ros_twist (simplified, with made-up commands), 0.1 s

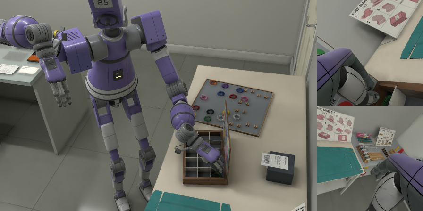R 431 -321 571, 0 0 -100, 100 0 0, 96, tips 15 -12 123, 21 106 124, 4 106 125, -13 107 122. L 642 220 70, 30 36 -89, -88 -25 -40, 5, tips 15 -32 125, 16 -60 125, 7 -44 75, -10 -40 66. Base. Camera 1574 -434 1397, -71 30 -64, 43 90 -6

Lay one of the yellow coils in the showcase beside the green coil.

right_twist: {linear: {x: 0.000, y: 0.000, z: 0.000}, angular: {x: 0.00, y: 0.00, z: 0.00}}
right_gripper: {position: 0.096}
right_thumb: {thumb_x: 0.000, thumb_y: 0.000, thumb_z: 0.000}
right_index: {index_x: 0.000, index_y: 0.000, index_z: 0.000}
right_middle: {middle_x: 0.000, middle_y: 0.000, middle_z: 0.000}
right_ring: {ring_x: 0.000, ring_y: 0.000, ring_z: 0.000}
left_twist: {linear: {x: -0.033, y: -0.009, z: 0.232}, angular: {x: -0.19, y: 0.15, z: 0.00}}
left_gripper: {position: 0.005}
left_thumb: {thumb_x: 0.000, thumb_y: 0.000, thumb_z: 0.000}
left_index: {index_x: 0.000, index_y: 0.000, index_z: 0.000}
left_middle: {middle_x: 0.000, middle_y: 0.000, middle_z: 0.000}
left_ring: {ring_x: 0.000, ring_y: 0.000, ring_z: 0.000}
cmd_vel: {linear: {x: 0.000, y: 0.000}, angular: {z: 0.00}}
